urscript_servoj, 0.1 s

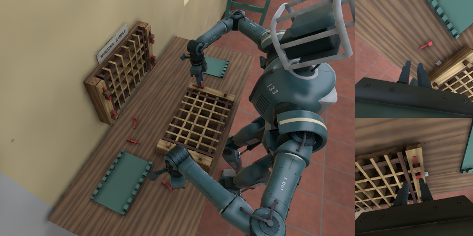R joints 78 60 -85 114 -86 92 -112, 368 -245 134, -21 5 -98, -24 -97 0, 27. L joints 93 70 -95 109 -90 87 -126, 420 339 172, 0 0 -100, 26 -97 0, 18. Torso joints 412. Base. Camera 385 664 1039, 7 -58 -81, -99 -13 1
servoj([1.3540, 1.0423, -1.4762, 1.9886, -1.5054, 1.6096, -1.9597]) # right
rq_move(193) # right
servoj([1.6299, 1.2201, -1.6664, 1.9022, -1.5631, 1.5253, -2.1998]) # left
rq_move(213) # left
set_torso([0.412])
set_base([0.000, 0.000, 0.0000])

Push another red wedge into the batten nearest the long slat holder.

servoj([1.3928, 0.8906, -1.4483, 1.9131, -1.5966, 1.6271, -1.9550]) # right
rq_move(189) # right
servoj([1.6266, 1.2198, -1.6682, 1.9020, -1.5656, 1.5209, -2.1996]) # left
set_torso([0.414])
set_base([0.000, 0.000, 0.0001])
